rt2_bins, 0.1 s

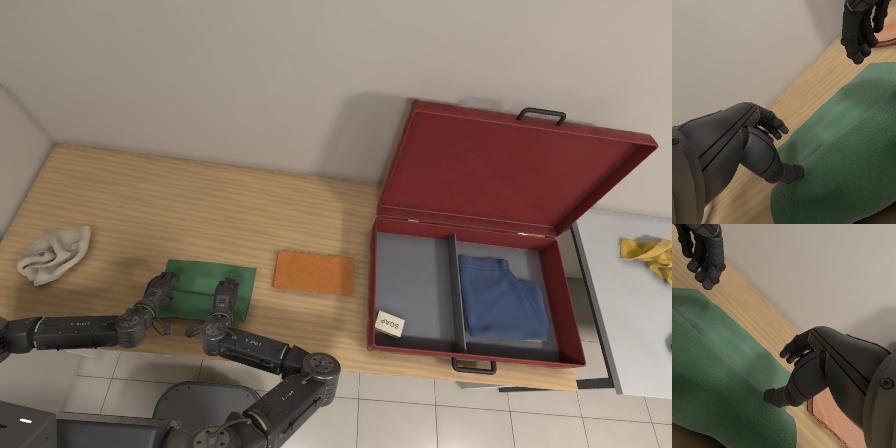R 459 -92 853, 34 3 -94, 94 8 34, 48, tips 13 9 105, 18 69 105, 3 70 105, -11 70 102, -23 72 92. L 459 67 852, 34 -4 -94, -94 9 -34, 48, tips 13 -9 104, 18 -69 105, 4 -69 105, -11 -70 102, -23 -72 92. Base. Camera 180 -328 1965, 45 -7 -89, 7 -99 12

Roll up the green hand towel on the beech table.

0 125 128 127 128 128 128 104 128 128 128 128 129 128 128 128 128 128 128 128 128 128 128 125 128 127 128 127 128 104 128 128 128 128 128 128 128 128 128 128 128 128 128 128 128 128 128 128
